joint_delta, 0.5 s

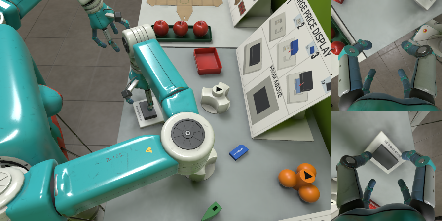R joints 90 31 -68 102 93 -95 7, 395 -32 82, -1 0 -100, 14 99 0, 80, tips 0 -47 123, 46 0 123, 0 46 123, -46 0 123. L joints 79 61 -47 132 -92 98 -22, 390 182 157, 31 -9 -95, -31 -95 0, 80, tips 0 46 124, 46 0 123, 0 -46 123, -46 0 123. Torso joints 376. Camera 236 -492 667, 26 53 -81, 89 -46 -1

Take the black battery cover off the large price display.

R475499483507473517504501t500500500i501500500m500501500r499500500 L500500500500500500500500t500500500i500500501m500500501r500500501
